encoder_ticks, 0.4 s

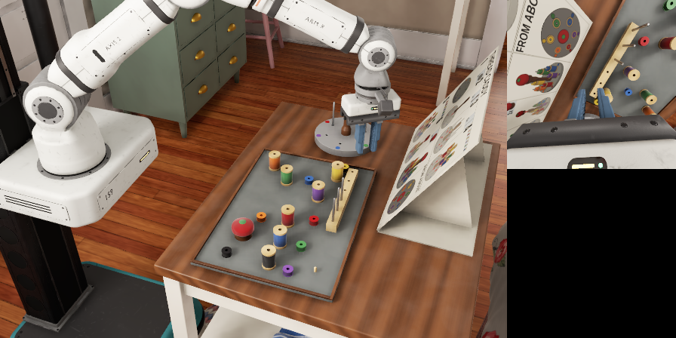R joints -17 45 73 0 62 73, 688 192 912, 0 0 -100, -84 -54 0, 19. Torso joints 451. Base. Camera 841 -811 1595, -31 74 -60, 93 36 -3
1859,2564,2874,2052,2752,2884,19,451,0,0,2048

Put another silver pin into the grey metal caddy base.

1919,2511,3009,2053,2678,2824,19,451,0,0,2048
